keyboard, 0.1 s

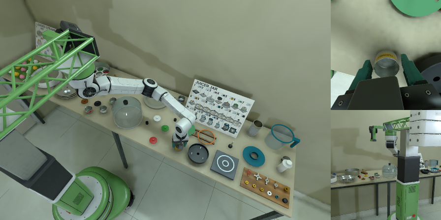R 140 1120 583, 0 100 0, 99 0 11, 66. Base. Camera 1977, 3 79 62, 100 -4 0

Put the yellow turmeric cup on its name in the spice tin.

> x26
